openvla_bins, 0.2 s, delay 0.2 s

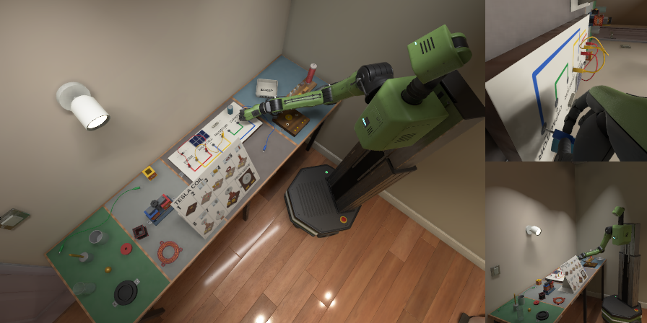R -6 -285 1453, -60 -32 73, -71 63 -31, 1, tips 19 35 106, 21 55 108, 6 45 62, -11 44 56. Base. Camera 1238, 1 -44 -90

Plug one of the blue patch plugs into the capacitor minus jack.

128 129 128 128 128 128 0 128 128 128 128 128 128 128 128 128 128 128 128 128 128 128
